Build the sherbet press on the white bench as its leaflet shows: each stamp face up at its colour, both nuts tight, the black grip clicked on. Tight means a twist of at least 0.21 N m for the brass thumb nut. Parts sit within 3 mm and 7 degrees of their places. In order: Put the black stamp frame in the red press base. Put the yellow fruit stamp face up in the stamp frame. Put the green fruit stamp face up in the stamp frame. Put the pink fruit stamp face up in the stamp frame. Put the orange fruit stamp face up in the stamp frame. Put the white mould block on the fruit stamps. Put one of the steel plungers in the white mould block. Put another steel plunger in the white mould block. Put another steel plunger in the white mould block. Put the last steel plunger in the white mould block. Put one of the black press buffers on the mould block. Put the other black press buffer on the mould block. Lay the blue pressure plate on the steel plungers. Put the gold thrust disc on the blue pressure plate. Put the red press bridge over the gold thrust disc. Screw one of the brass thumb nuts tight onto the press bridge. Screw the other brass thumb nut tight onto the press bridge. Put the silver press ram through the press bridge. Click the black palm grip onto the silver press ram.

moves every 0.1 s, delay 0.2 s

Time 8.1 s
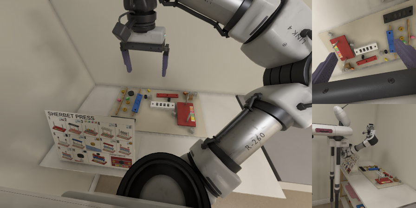C550 R488560332501600499404501527110e562530292 E507550

R478529518501519501460e489514525
R480528515501519500500e489510521
R481527513501519500500e489511519
R481526511501519501500e490515520
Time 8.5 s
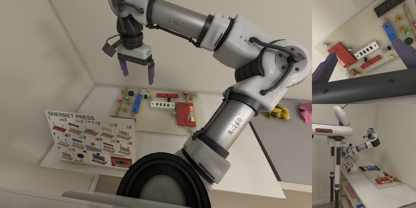C550 R478573340501600499415501553105e557535303 E507550

R481526510500519501500e489511517
R481526509500519500500e488508515
R481526508501519500500e488515518
R482527507500519501500e488515517
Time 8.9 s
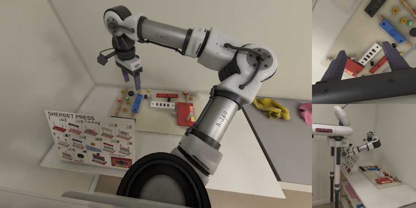C550 R470584345501600499435501576070e552540311 E507550

R482528506500518501500e489508512
R482528505501518500500e487504511
R482528505501519500500e487513514
R482530504500519500500e488522517
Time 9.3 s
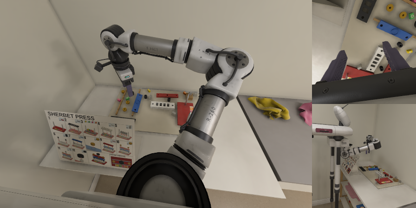C550 R462597348500600500459500591070e546545317 E507550

R481533503500518500500e486520516
R480536503500518500500
R480539502500519501500
R481543501501518501500
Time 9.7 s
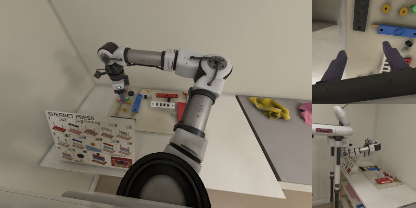C550 R454611350501600499486501599070e540552324 E507550

R481547499501516500500
R482550497500512500500
R484552497500508500500
R488552495501505501500
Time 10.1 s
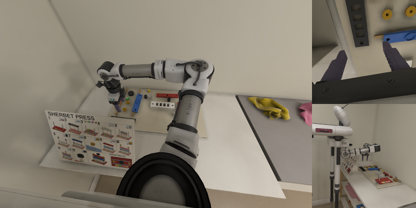C550 R445632349501600500510500599070e532560330 E507550

R491550494
R495542495
R497531496500499500500
R499516498
